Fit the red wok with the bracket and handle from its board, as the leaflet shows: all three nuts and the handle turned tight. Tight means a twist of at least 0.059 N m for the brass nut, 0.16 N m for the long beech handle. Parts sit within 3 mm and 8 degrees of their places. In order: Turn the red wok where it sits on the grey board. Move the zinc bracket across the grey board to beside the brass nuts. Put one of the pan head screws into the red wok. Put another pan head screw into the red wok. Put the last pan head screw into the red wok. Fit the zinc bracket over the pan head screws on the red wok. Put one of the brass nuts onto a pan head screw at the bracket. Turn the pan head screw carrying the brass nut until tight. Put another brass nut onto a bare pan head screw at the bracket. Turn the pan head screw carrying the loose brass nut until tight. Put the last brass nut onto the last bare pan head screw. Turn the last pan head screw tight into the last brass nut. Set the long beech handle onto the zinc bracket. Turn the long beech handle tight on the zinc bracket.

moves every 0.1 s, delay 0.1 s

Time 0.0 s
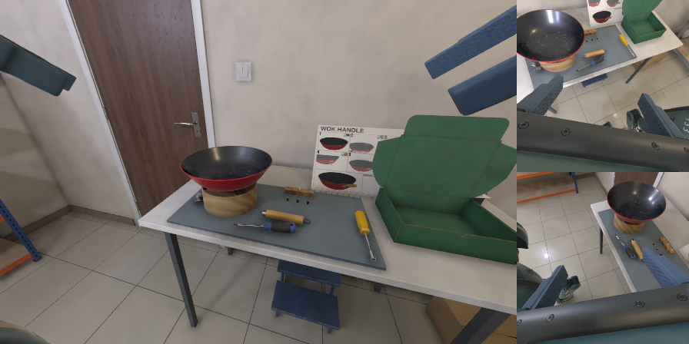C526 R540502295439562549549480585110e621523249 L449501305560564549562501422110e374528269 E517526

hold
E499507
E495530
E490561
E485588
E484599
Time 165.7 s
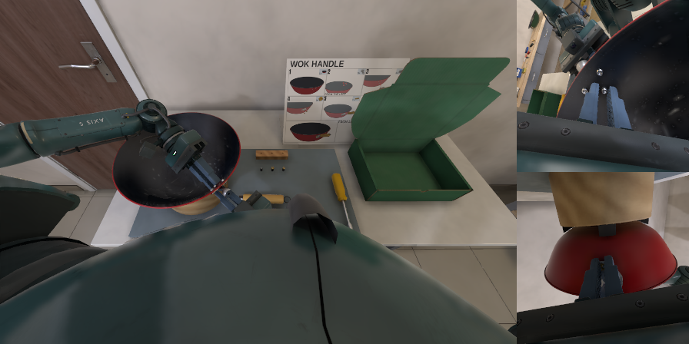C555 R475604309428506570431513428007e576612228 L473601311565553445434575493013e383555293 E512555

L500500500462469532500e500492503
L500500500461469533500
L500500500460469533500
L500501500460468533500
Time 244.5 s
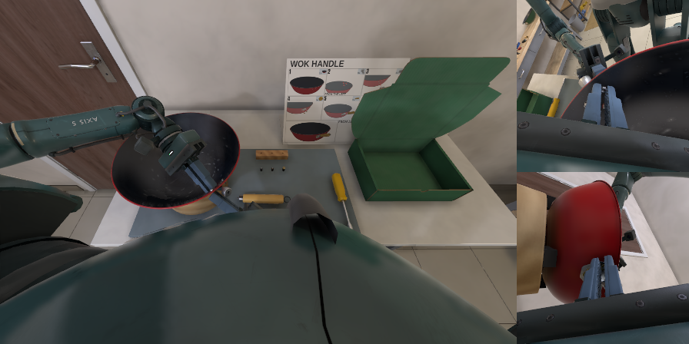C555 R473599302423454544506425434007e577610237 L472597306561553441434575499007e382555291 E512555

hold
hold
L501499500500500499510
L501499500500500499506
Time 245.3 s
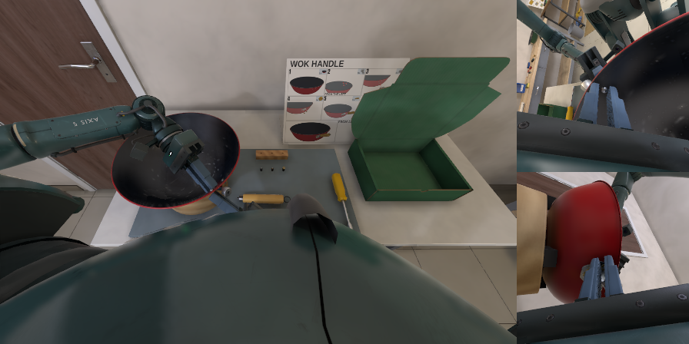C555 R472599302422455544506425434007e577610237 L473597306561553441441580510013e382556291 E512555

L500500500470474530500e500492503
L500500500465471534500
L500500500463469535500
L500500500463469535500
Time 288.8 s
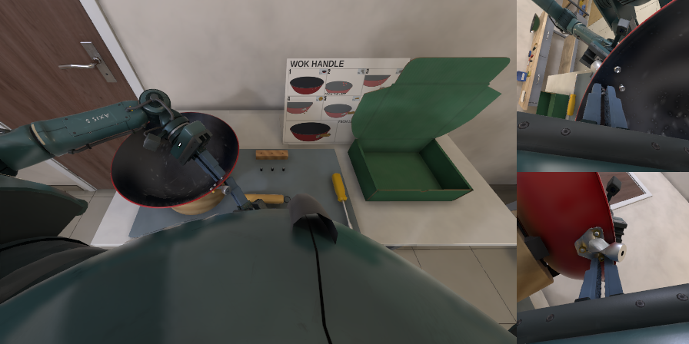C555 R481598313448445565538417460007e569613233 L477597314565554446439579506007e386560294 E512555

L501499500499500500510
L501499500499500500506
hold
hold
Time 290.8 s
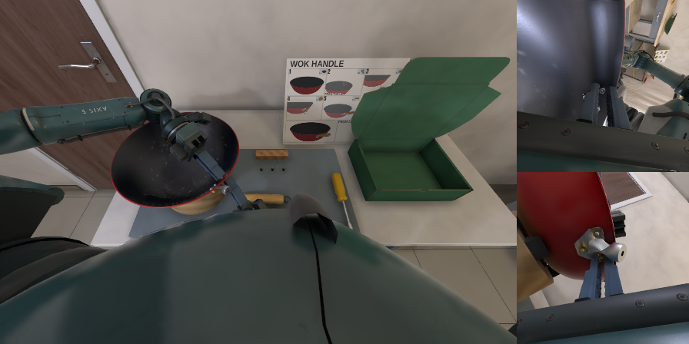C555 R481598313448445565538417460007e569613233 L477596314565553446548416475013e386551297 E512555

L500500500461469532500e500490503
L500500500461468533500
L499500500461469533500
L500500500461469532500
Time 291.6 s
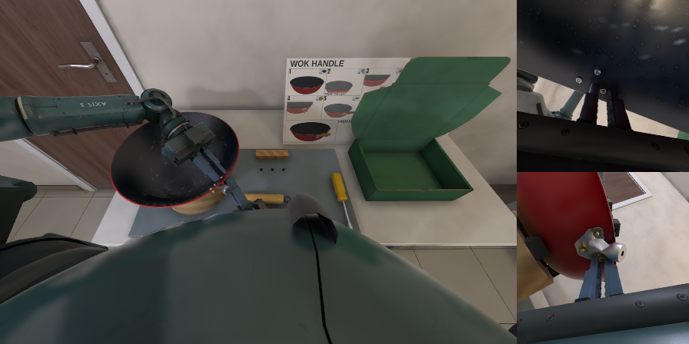C555 R481598313448445565538417460007e569613233 L477596314565553446549525584013e386545299 E512555

L499500501461468533500
L499500500461468532500e502490503
L500500500463470530487
L500500500477482519500
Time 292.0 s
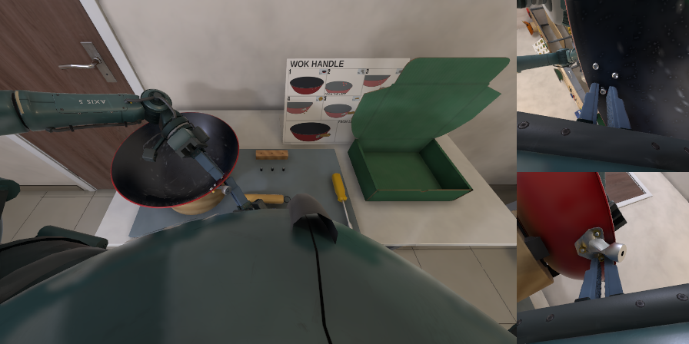C555 R481598313448445565538417460007e569613233 L477597314565553446486579560013e387542300 E512555

L500500500491493508500
hold
hold
hold
L500501500503503497500
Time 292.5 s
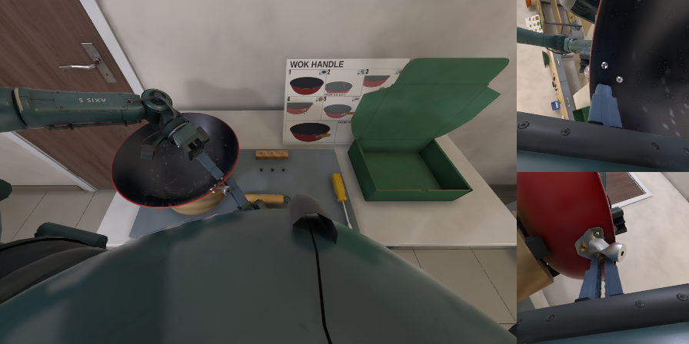C555 R481598313448445565538417460007e569613233 L477597314565553446470583546000e387540300 E512555

L500501500516514486500
L500501500531525475500
L501501500538530469500
L501500500538531468500
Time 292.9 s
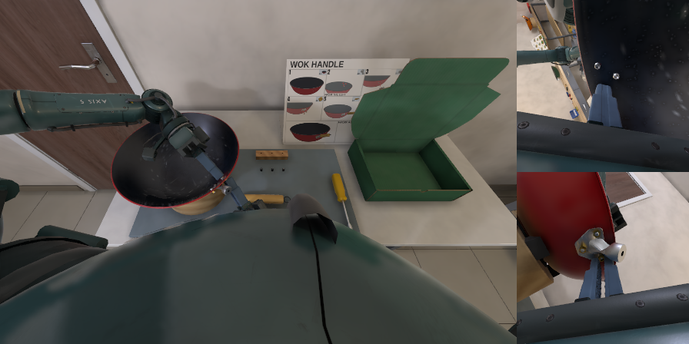C555 R481598313448445565538417460007e569613233 L477597314565553446497573568000e387542300 E512555

L501500500538531468500
L501500500539532467500
L501500499540532467500
L501500499539532467500e499503499
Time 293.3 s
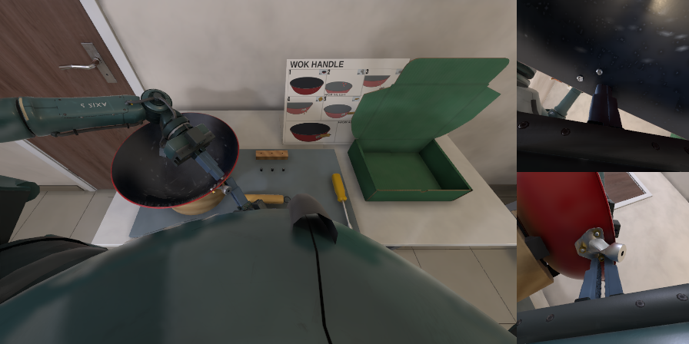C555 R481598313448445565538417460007e569613233 L477597314565553446556514581000e386546299 E512555

L501500500539532467500
L501500500539531467500
L501500500539531467500
L501500499539531468500
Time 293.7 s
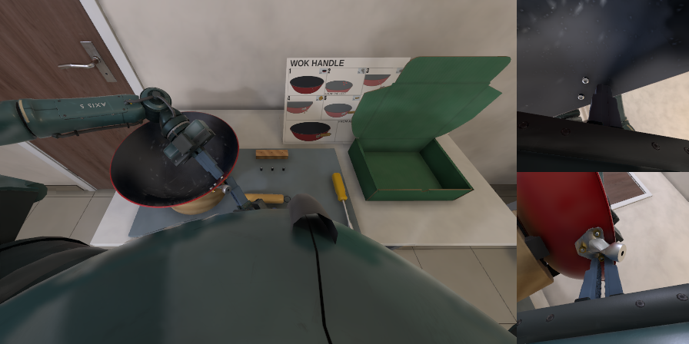C555 R481597313448445565538417460007e569613233 L477596314565553446575444535000e386547298 E512555

L501500500539532467500
L501500500539532467500
L501500500539531468500
L501500499539531468500
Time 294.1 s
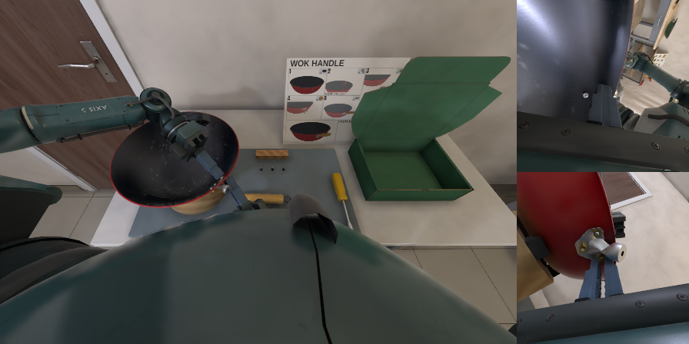C555 R481597313448445565538417460007e569613233 L477596314565553446538415463000e386551297 E512555

L501500500539531467500e500504498
L501500500539532467500
L501500500539531467500
L501501500539531467500
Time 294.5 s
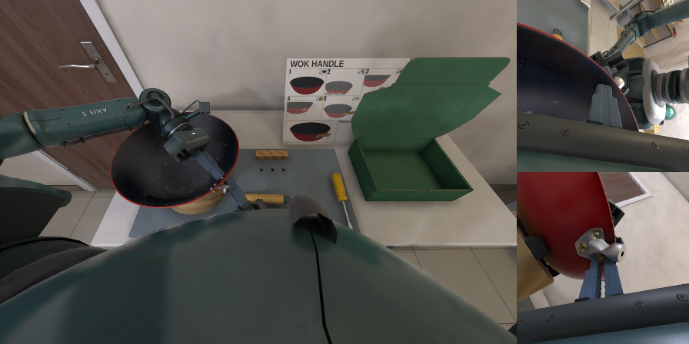C555 R481598313448445565538417460007e569613233 L477596314565554446474449418000e386554296 E512555

L501501500539531468500
L501501500539532468500
L501500499539532468500e501505499
L501500499539532467500
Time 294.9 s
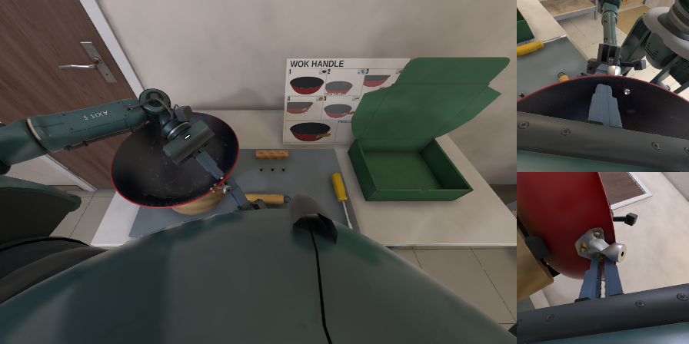C555 R481598313448445565538417460007e569613233 L477596314565553446428520433000e386557295 E512555

L501500500539531467500
L501501500536529470500
L501501500524519481500
hold
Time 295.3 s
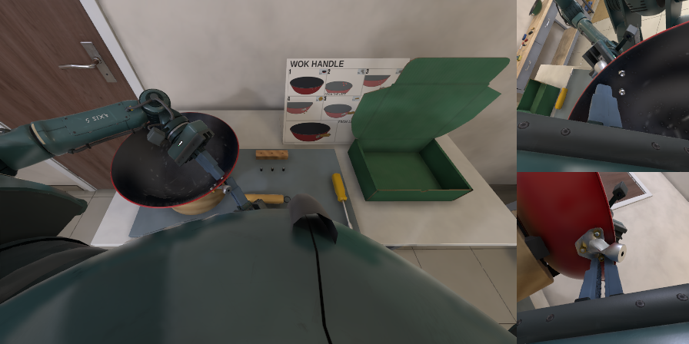C555 R481598313448445565538417460007e569613233 L477596314565553446435576496000e386560294 E512555

L501500500501501499500
hold
L501500500500500500514
hold
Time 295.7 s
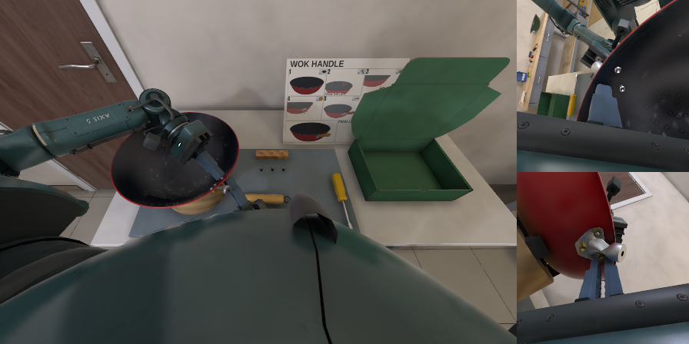C555 R481598313448445565538417460007e569613233 L477596314565553446439579506000e386561294 E512555

hold
hold
L500502500497497502500
L500502500483487513500
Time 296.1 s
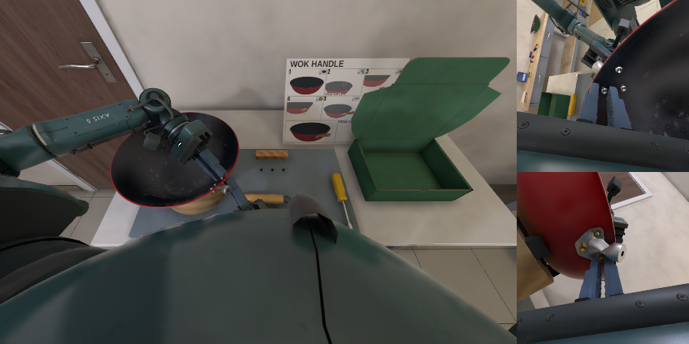C555 R481598313448445565538417460007e569613233 L477596314565553446440580506014e386561294 E512555

L500501500468475526500
L500499500462470532500e498490503
L499499500462469532500
L499500500461468532500
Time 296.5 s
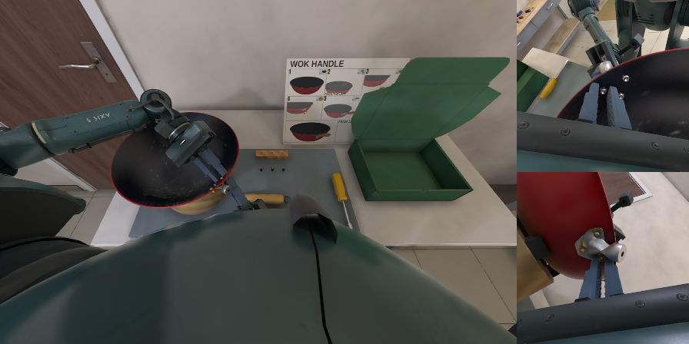C555 R481598313448445565538417460007e569613233 L477597314565553446424551459014e386558295 E512555

L500500500461468532500
L500500500460468533500
L500500500461469532500
L500500501461469532500
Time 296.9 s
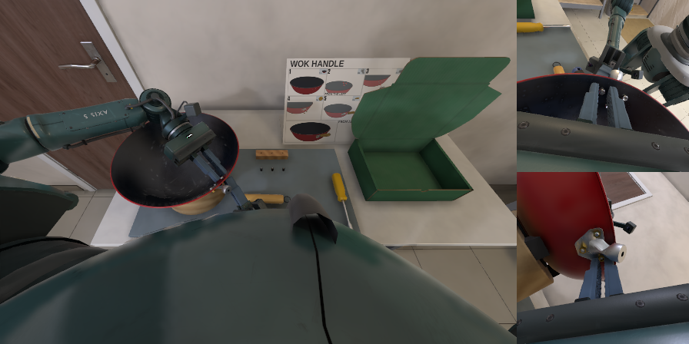C555 R481598313448445565538417460007e569613233 L477596314565553446448480417014e386555295 E512555

L500500500461469532500e500492503
R500500500 L500500500461468532500
L499501500461468532500
L499500500461469533500
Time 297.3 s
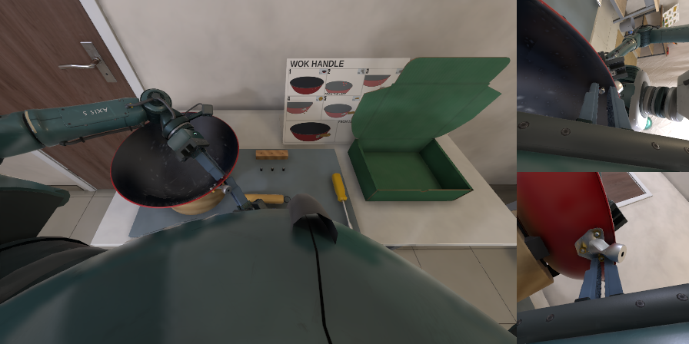C555 R481598313448445565538417460007e569613233 L477596314565553446509424436014e385552296 E512555

L500500500461469532500
L500500500461468533500e500490503
L500500500461468533500
L500500500461469532500
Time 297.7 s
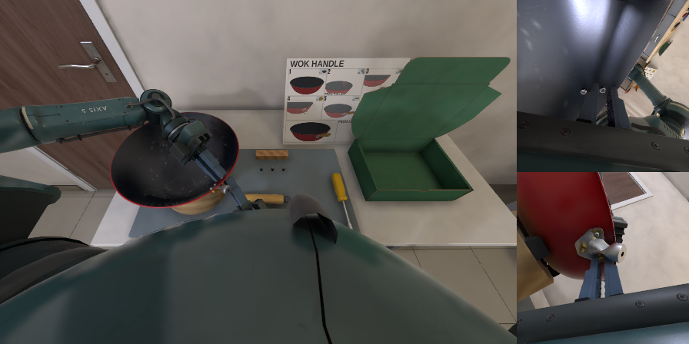C555 R481598313448445565538417460007e569613233 L477596314565553446564424502014e386549297 E512555

L500501500460468532500
L500500501460468533500
L499500500461469532500
L499500500461469532500
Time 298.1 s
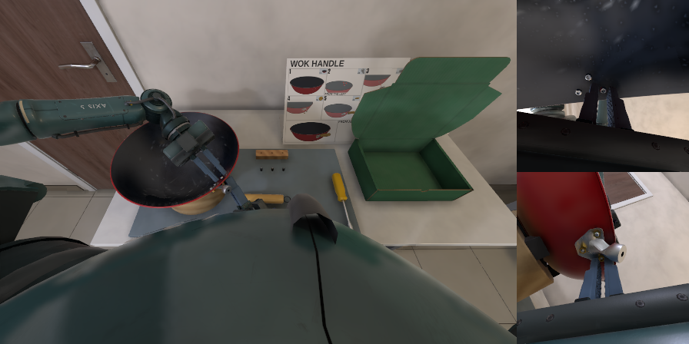C555 R481598313448445565538417460007e569613233 L477596314565553446572480567014e386547298 E512555

L500500500461469533500
L500500500461469533500e502490504
L500500500461468533500
L500500500461468532500
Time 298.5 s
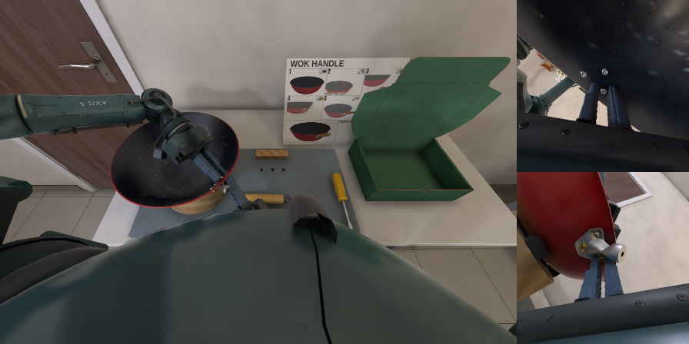C555 R481598313448445565538417460007e569613233 L477596314565553446527551582014e386543299 E512555

L500500499463471530500
L500500500477482519500
hold
L500500500499499501500
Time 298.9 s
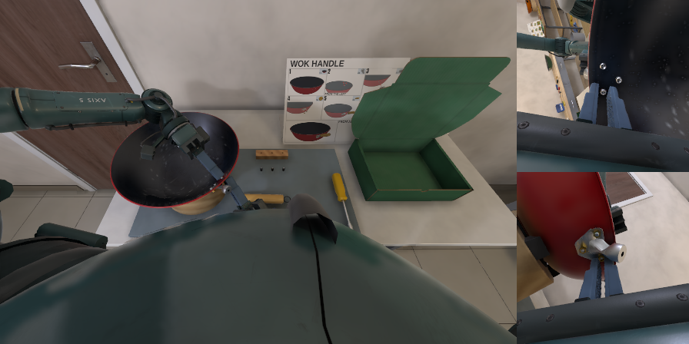C555 R481598313448445565538417460007e569613233 L477596314565553446472583548014e387541300 E512555

hold
hold
L500501500500499500500
L501501499
L501501499500498500500
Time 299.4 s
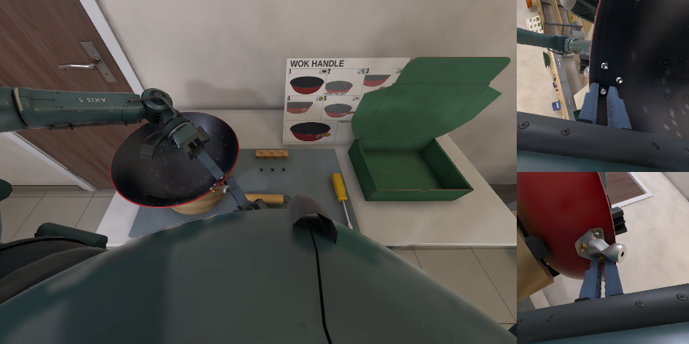C555 R481598313448445565538417460007e569613233 L477596314565553446470584546014e387541300 E512555

L501501499
L501501499500499500500
L501501499500498500500
L501501499
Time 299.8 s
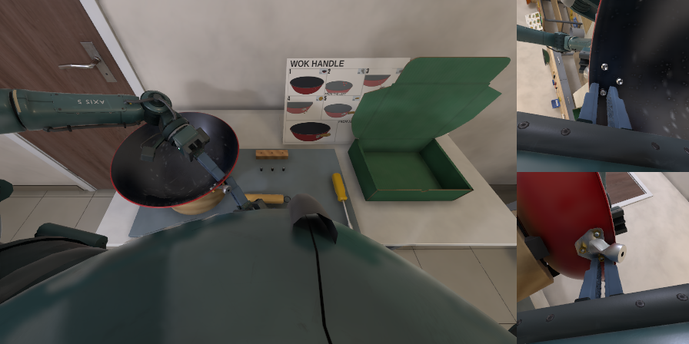C555 R481598313448445565538417460007e569613233 L478597313566553447469584546014e386541300 E512555

L500500500500500500500
L500500500500500500500
hold
hold
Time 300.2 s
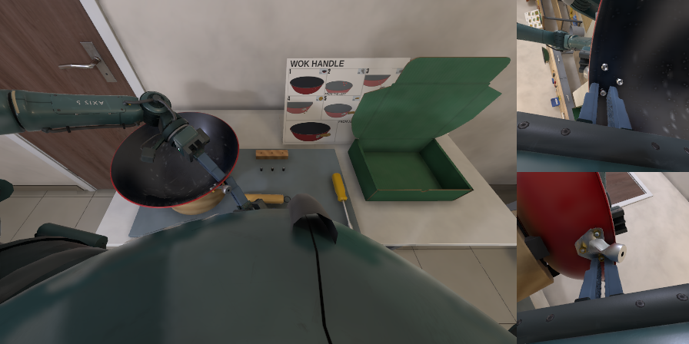C555 R481598313448445565538417460007e569613233 L478597313567553448469583545014e386541299 E512555

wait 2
L500500500500499500500
L499499501500498500500
L499499502500498499500
hold
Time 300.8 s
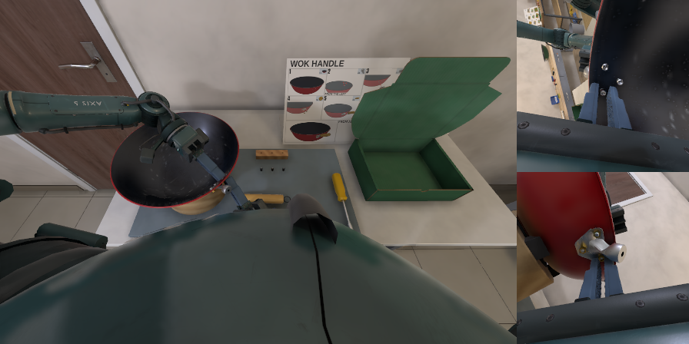C555 R481598313448445565538417460007e569613233 L478597313568553450468583545014e385541299 E512555

L500500501500500500486
hold
hold
hold
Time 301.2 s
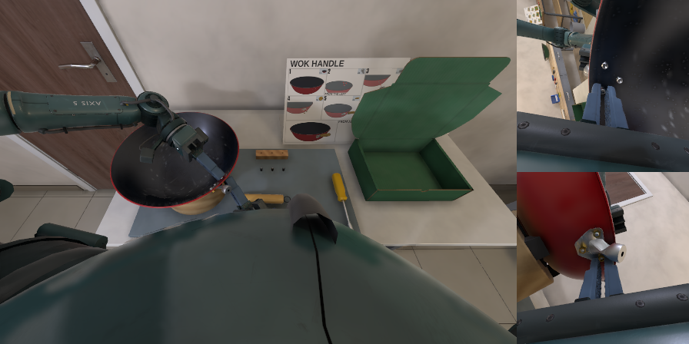C555 R481598313448445565538417460007e569613233 L478597314569553450468584545008e385541298 E512555

L500500500503502498500
L500500500517513488500
L500500500532524477500
L500500500539530471500
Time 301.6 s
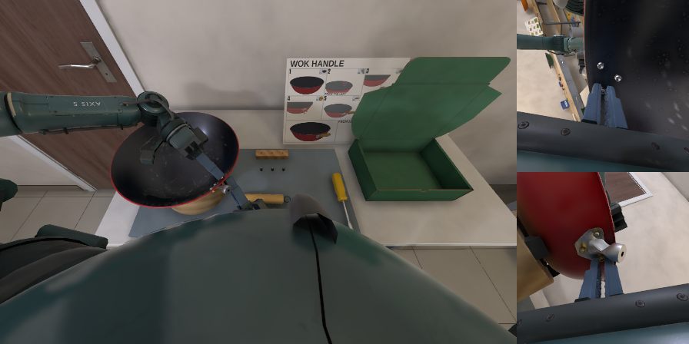C555 R481598313448445565538417460007e569613233 L478597314569553450485577561007e385541298 E512555

L500500500541531470500
L500500500541531470500
L501500500541531470500
L501500500542531470500
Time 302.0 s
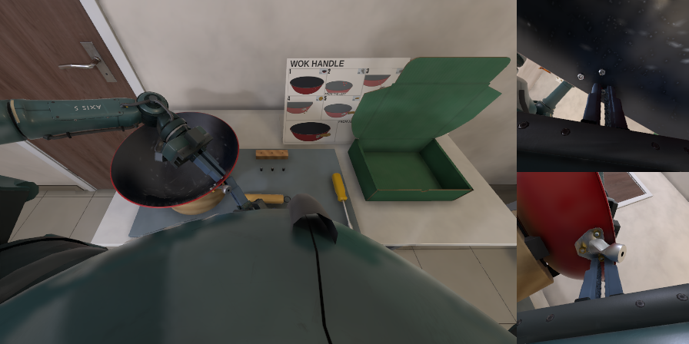C555 R481598313448445565538417460007e569613233 L478597314569553450545523586007e385545297 E512555

L501500500541530470500e499503498
L500499500542531470500
L501499500542531470500
L501500500541531470500
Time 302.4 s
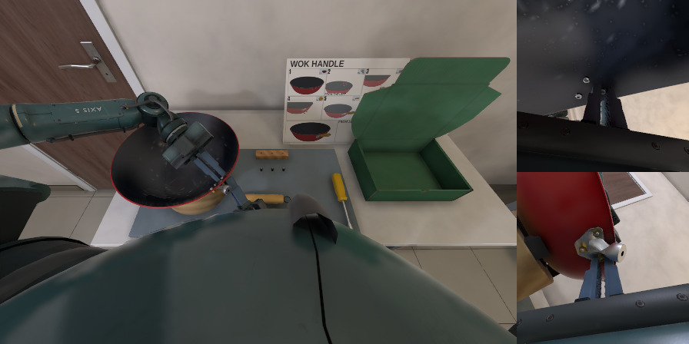C555 R481598313448445565538417460007e569613233 L478597314568553450573451548007e384547296 E512555

L501499500541531469500
L501499500541531469500
L501499500541531470500
L501499500541531470500
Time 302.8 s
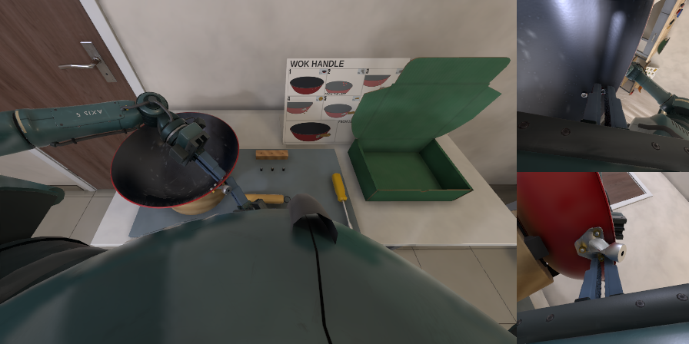C555 R481598313448445565538417460007e569613233 L478597314568553450547415475007e384550295 E512555

L501499500541531469500e499503498
L500499500541531469500
L500499500541531470500
L500500500541531470500
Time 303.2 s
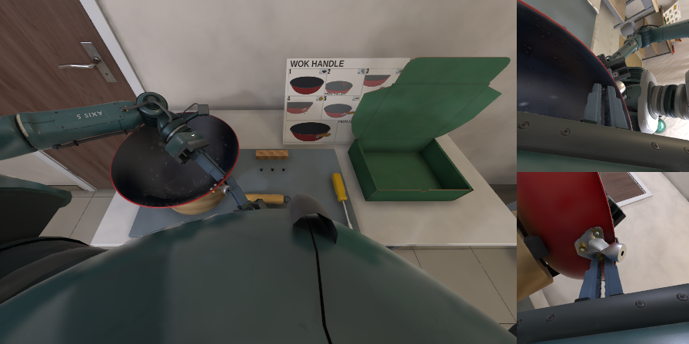C555 R481598313448445565538417460007e569613233 L478597314569553450487442420007e384552294 E512555

L501500500542532469500
L501500500541531470500
L501500500541530470500
L501499500541531470500e499503498
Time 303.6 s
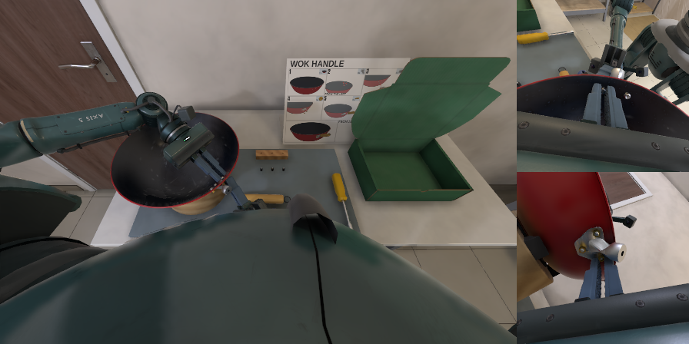C555 R481598313448445565538417460007e569613233 L478597314569553450436510424007e384556293 E512555

L501499500542531470500
L501499500541531470500
L501499500539529471500
L501499500524518482500
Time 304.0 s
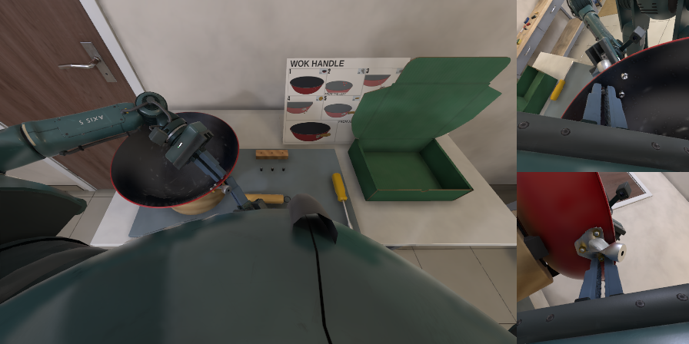C555 R481597313448445565538417460007e569613233 L478597314568553450432571483007e384558292 E512555

L501499500509507493500
hold
hold
L501499500500499499510
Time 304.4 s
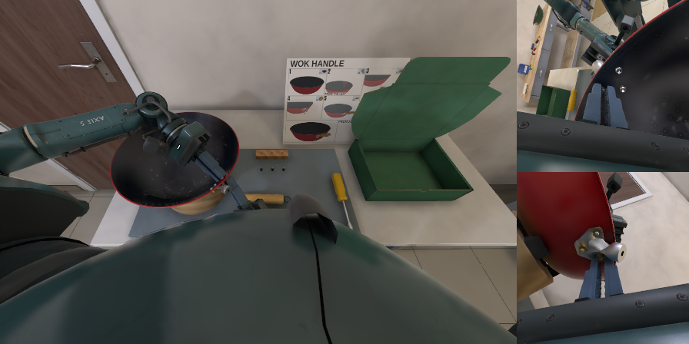C555 R481598313448445565538417460007e569613233 L478597314568553450439580502007e384559292 E512555

L501499500500499499506
hold
hold
L499501500494496504500
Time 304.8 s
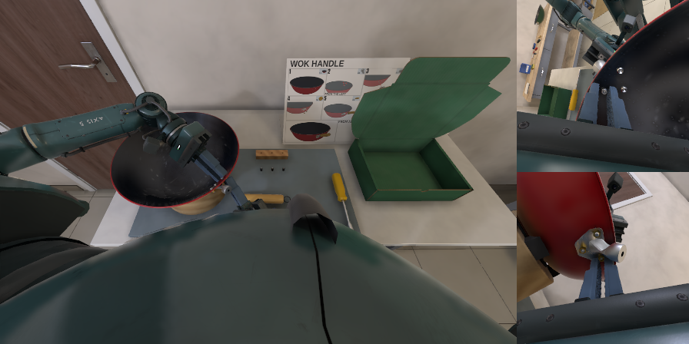C555 R481598313448445565538417460007e569613233 L478596314569553451440580502013e384559292 E512555

L499501500486490510500
L500500500480485514500
L500500500478483516500
L500500500473480519500
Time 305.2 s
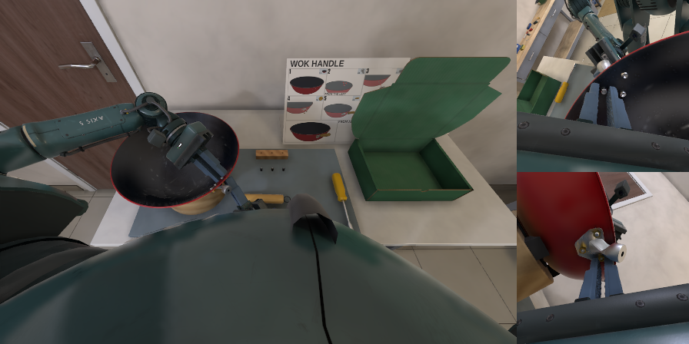C555 R481598313448445565538417460007e569613233 L478597314569553451431568475013e384558292 E512555

L500500500466475524500e499491503
L500500501461471528500
L500500501459469530500
L500500500459469530500
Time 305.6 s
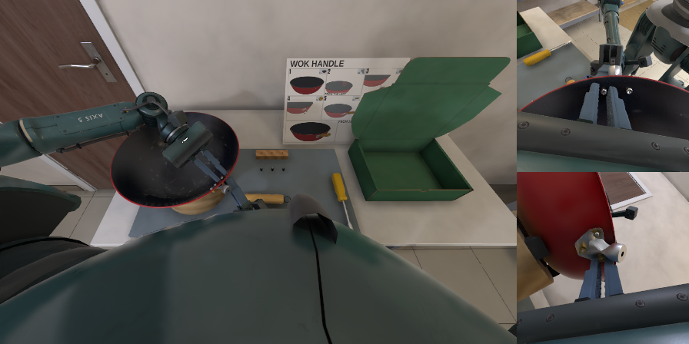C555 R481598313448445565538417460007e569613233 L478597314569553450435515426013e384555293 E512555

L500500499459469529500
L500500500458469529500
L499500500459469529500
L500500500459469530500
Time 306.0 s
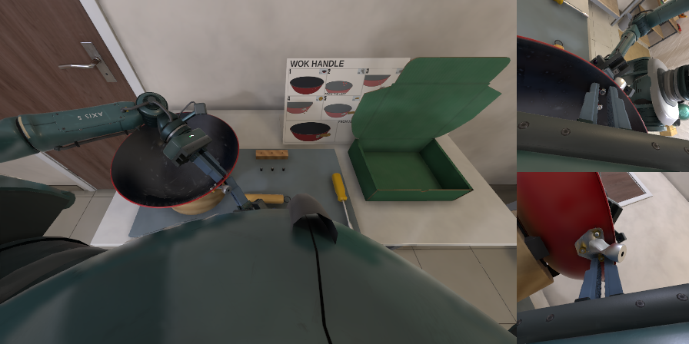C555 R481598313448445565538417460007e569613233 L478597314569552450483445418013e384553294 E512555

L500500500459469530500
L500500500459469529500
L499500500459469530500e500491503
L500500500459469530500
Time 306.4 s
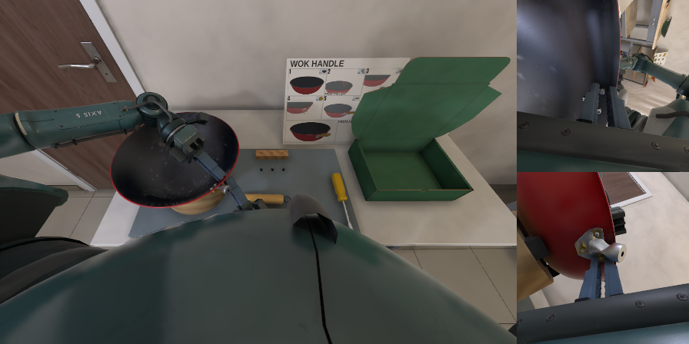C555 R481598313448445565538417460007e569613233 L478597314569553450543415470013e384551295 E512555

L500500501459469530500
L500500500459469529500
L500500500459469529500
L500500500458469530500
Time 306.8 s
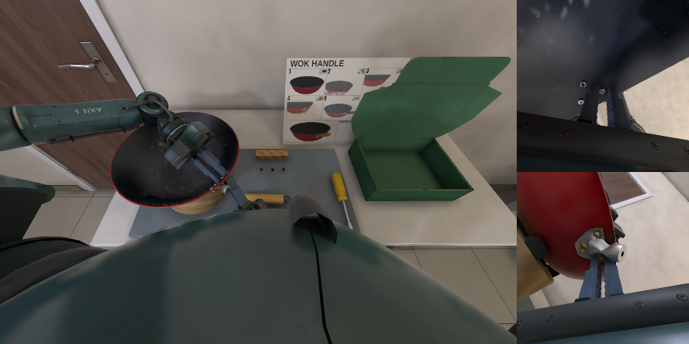C555 R481597313448445565538417460007e569613233 L478596314569553450572446543013e384548296 E512555

L499500500459469530500
L500501500459469530500e501491503
L500500500459469530500
L500500500459469530500
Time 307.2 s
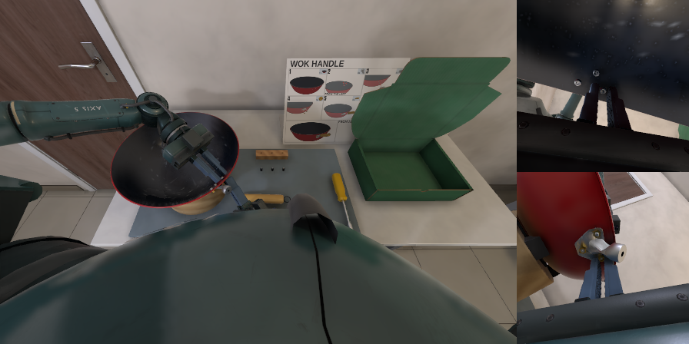C555 R481598313448445565538417460007e569613233 L478597314569553450549518586013e384546297 E512555

L500501500459469529500
L500500500459469529500
L500500500459469530500
L500500500469476523487
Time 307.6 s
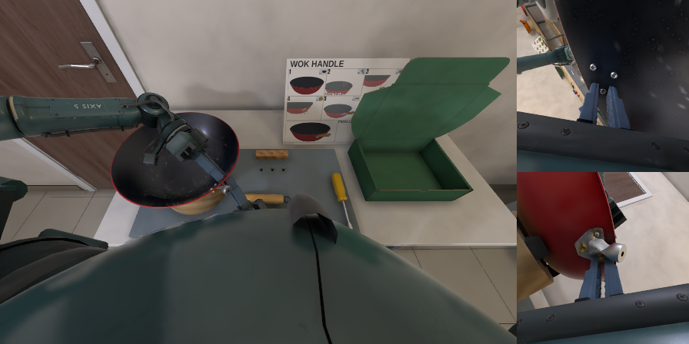C555 R481598313448445565538417460007e569613233 L478597314569553450489575565013e385543298 E512555

L500500500485488511500
hold
L500500500499500500500
L500500500509507493500
